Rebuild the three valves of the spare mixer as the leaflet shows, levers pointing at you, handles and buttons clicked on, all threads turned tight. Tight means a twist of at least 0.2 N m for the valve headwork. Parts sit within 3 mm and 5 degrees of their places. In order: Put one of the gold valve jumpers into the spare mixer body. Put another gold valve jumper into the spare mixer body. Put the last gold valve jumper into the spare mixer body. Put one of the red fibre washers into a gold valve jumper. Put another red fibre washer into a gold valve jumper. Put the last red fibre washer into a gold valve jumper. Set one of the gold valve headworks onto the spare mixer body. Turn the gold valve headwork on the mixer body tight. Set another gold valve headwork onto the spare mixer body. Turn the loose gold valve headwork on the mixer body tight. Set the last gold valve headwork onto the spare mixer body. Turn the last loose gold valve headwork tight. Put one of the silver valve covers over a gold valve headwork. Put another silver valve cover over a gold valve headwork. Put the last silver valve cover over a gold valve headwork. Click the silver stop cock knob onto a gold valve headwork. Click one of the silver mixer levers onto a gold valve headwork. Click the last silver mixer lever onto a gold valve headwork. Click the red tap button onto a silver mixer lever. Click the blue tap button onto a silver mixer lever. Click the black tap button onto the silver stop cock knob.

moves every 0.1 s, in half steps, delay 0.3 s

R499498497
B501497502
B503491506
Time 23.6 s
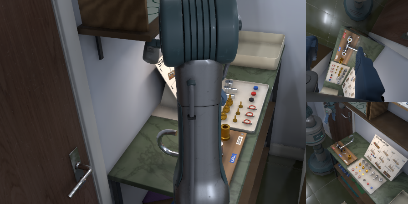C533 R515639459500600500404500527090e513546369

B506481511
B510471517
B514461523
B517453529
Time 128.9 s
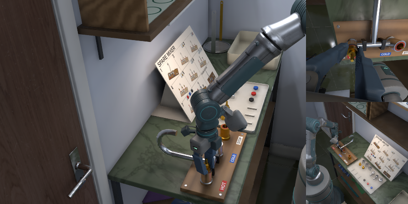C533 R532710470506600506574492567025e602586473

R501496485498622504500
R496496485498622504500
R493498487500622504500
R492498489500620504500
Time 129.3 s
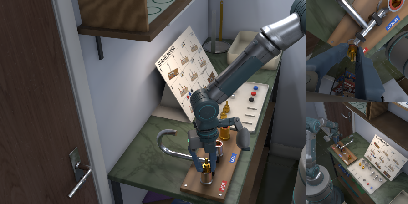C533 R533710468508600500599492491025e601586473

R488498492500620504500
R487498494503620504500
R486498497503622504500
R487498500503622504500
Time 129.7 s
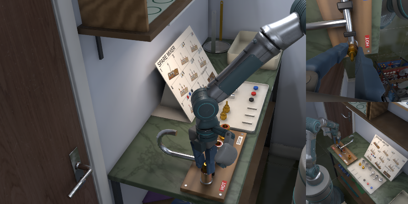C533 R532710465506600494559492420025e601586474

R487498504504620502500
R487498507504620502500
R491498509504620502500
R492498512504620500500
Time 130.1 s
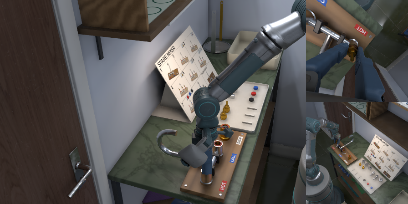C533 R529710465499600492479492403025e602585474

R496498513504620500500
R497498514504622497500
R502498514504622497500
R504498515502622496500
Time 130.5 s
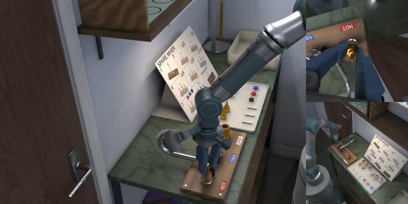C533 R527710466493600495414492450025e603585474

R506498514502620496500
R510498512501620498500
R513498511499618497500
R511498505499584497500
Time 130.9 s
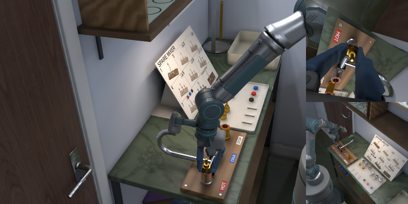C533 R526710469492600502406492532025e604585474

R508498502499540497500
hold
hold
hold
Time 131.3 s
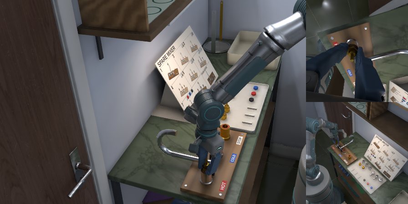C533 R528710471495600506446492584025e603585473

hold
hold
hold
R505498498
hold
hold
R505498498498500499513
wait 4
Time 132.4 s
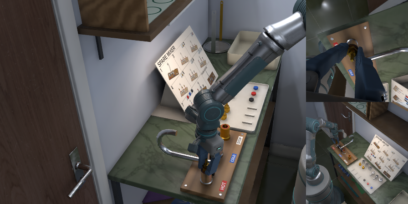C533 R528710471495600507448492585025e603585473

R505498498
R504498500
R504498502
R501498503501492498500
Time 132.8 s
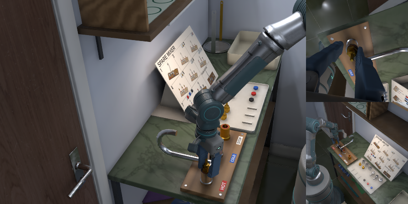C533 R528710471496600506448492585038e603585473

R496498500500472500500
R493498496500446500500
R490496493499416502500
R490496488501394503500
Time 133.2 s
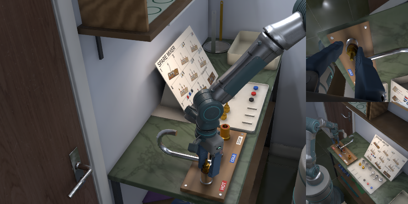C533 R528710471496600506444493583038e603585473

R492496485501382503500
R496498480501380503500
R502498479499380502500
R508498479499378502500
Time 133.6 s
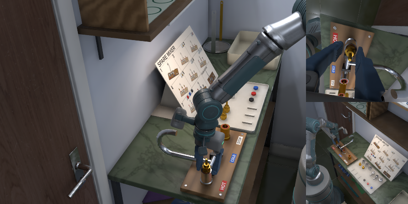C533 R525710470493600503407492536038e603585474

R512496481498378504500
R515496483496378503500
R518496487497380501500
R521498490498378499500
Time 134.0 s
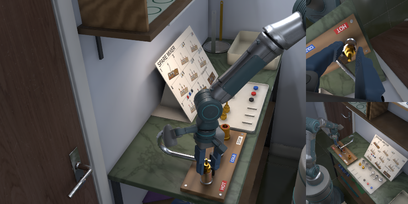C533 R525710466492600497411491455038e603585474

R521498493497378501500
R523498498496378498500
R523498503496380498500
R521498506496380498500
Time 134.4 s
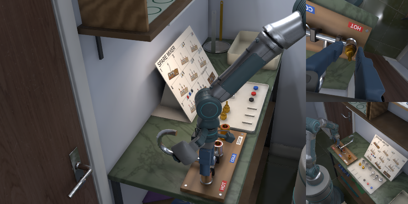C533 R529710463497599490475490404038e603585474

R520496510498378499500
R518496513499378497500
R514498516499378497500
R511498519499380497500
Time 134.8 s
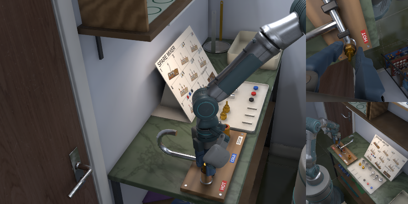C533 R533710464506599490555488417038e602586475

R505498521501380498500
R504498520502378496500
R497498519502378496500
R494498517501380498500
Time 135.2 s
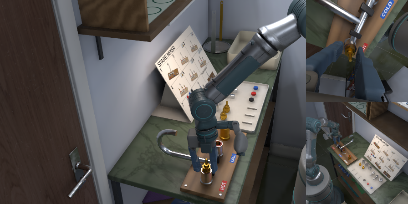C533 R535710467513599498598487486038e600587474

R488496514503380499500
R489496508503396499500
R491496500503438499500
R496498496
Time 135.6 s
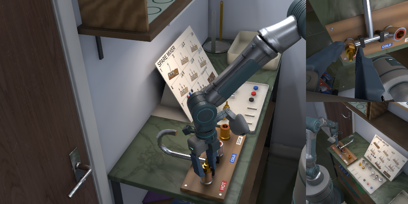C533 R533710471511599509575485564038e599587472

hold
hold
R503498499499502502462
hold
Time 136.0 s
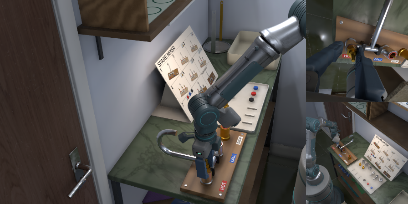C533 R531710471508599514546484587038e600587471

hold
hold
hold
hold
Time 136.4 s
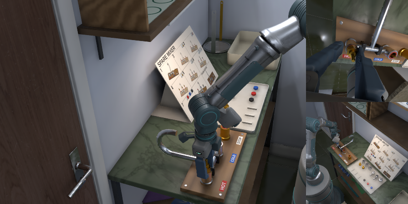C533 R531710471507599514547485587032e600587471

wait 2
R505496498500520500500
R506496496500544500500
R510496494501574498500
R510496489501596498500
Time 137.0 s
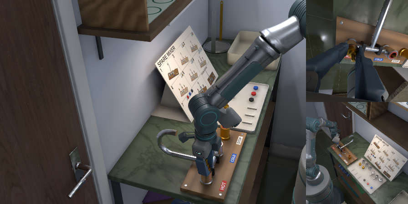C533 R531710471507599513547485587025e600587471

R511496487500610500500
R507496486500614500500
R505496485500616500500
R503496486500618500500
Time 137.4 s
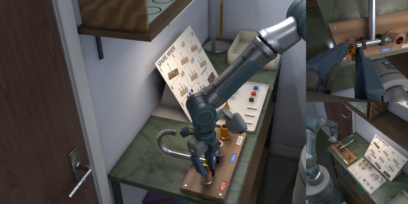C533 R533710470512599509581485557025e599588472

R498496486500618500500
R497496487500616500500
R495496488500616500500
R492496489500616500500
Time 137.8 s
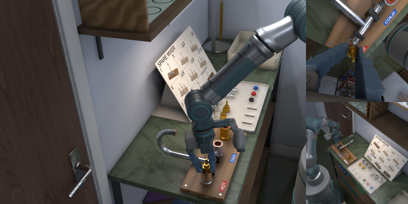C533 R533710467515599497597485482025e598588474

R490496493500616500500
R489496495500616500500
R489496499500616500500
R488496501499616502500
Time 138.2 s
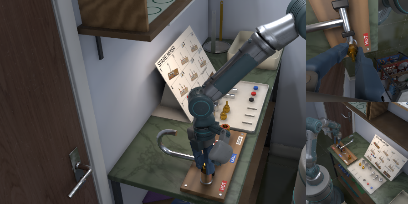C533 R532710465508599487553485417025e600587476

R489496504499618502500
R490496506499618502500
R491496509500616500500
R495496511502614501500
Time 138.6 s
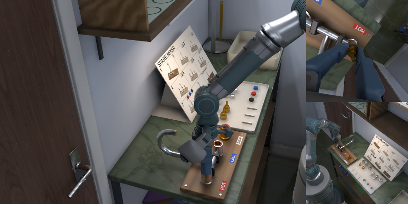C533 R529710465497599485477485404025e603585476

R497496510502600501500
R500496509501582503500
R501496507499560502500
R502496505499546502500
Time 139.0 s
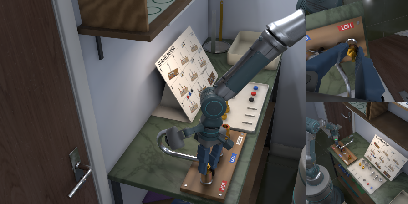C533 R527710466487599492414485451025e606584475

R503496504499528502500
hold
hold
hold
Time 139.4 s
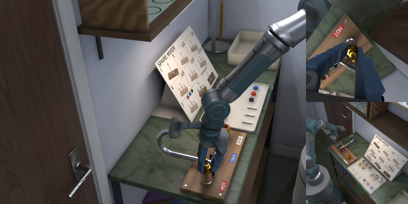C533 R526710468485599499401485492025e606583474

hold
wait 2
R502496501502504501510
hold
hold
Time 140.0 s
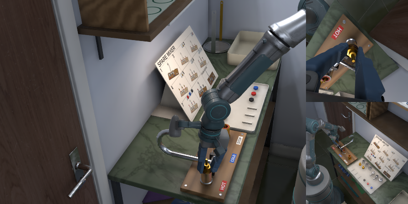C533 R526710468485599499401485497025e606583474

hold
hold
hold
hold
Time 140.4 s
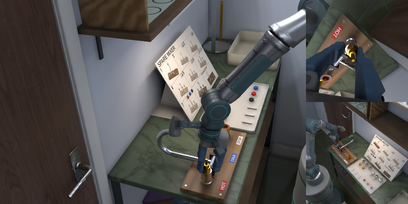C533 R526710468485599500401485498035e606583474

hold
R503490499
R501476498
R500454500
R504434506500498500500
R513424529498490499500
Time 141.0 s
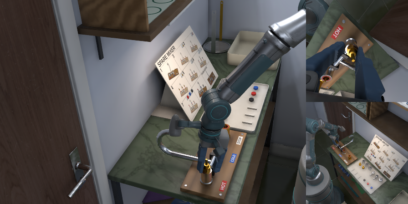C533 R526710468485599500401485498035e607583474

R522426555498482499500
R532454583501474498500
R538484599502470496500
R541508606502466496500
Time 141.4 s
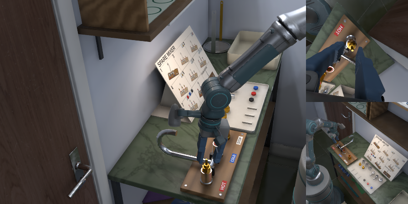C533 R526699470485599500401485496035e614580475

R540516607502466496500
R543518606502466496500
R543518606502466496500
R543518606503466499500
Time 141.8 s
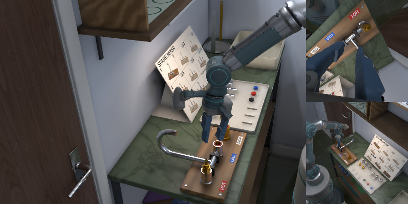C533 R533694488486599496404486476035e620578481

R543520606503466499500
R542520608504466497500
R542520608504466496500
R542520608504466497500
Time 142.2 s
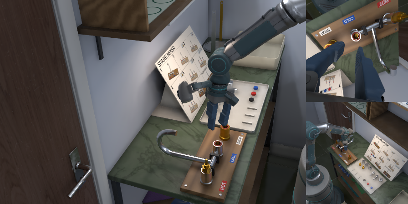C533 R541698510489599494412487454035e620578488

R542520608504466497500
R542520608504466497500
R540520607504466497500
R540518607504466497500
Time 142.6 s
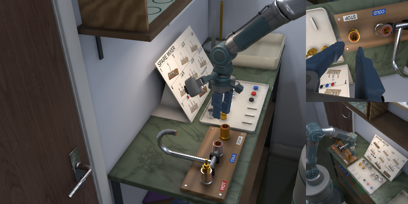C533 R549702531492599493426489434035e618580497

R539518605505466498500
R535520591505470498500
R529520572504476497500
R519516547503486499500
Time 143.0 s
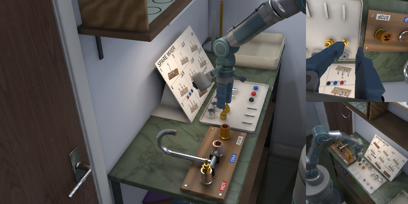C533 R557706553495600492443490418035e616584508

R511512528503492499500
R506508510
hold
hold
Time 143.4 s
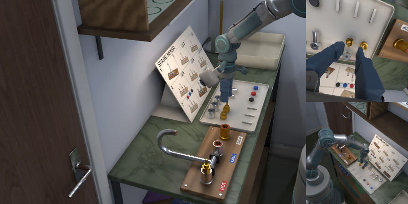C533 R562710568497600493458492410035e615588517

hold
hold
hold
R500496500
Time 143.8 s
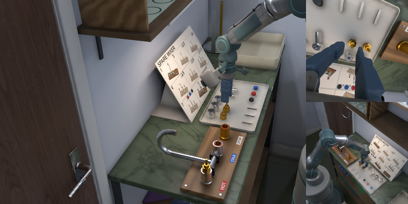C533 R563712569497600493459493409035e614589518

R498496499
hold
hold
hold
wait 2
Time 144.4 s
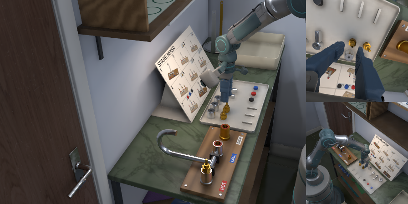C533 R562711570497600494459493409035e614589518

hold
R508516497
R512534495
R512540495
R506530496
R504526497
R501526498
R503528499
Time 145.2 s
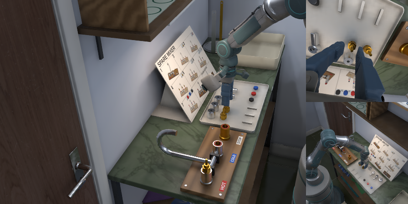C533 R564717569497600494459493409035e613590520

R504526502
R504516502
hold
hold
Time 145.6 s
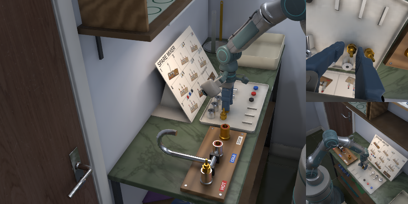C533 R564723569497600494459493409035e611592522

hold
R501500498500500500465
hold
hold
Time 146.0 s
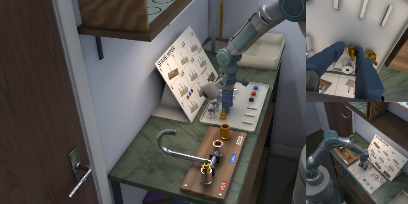C533 R564725569497600494459493409035e610593523

hold
hold
hold
hold
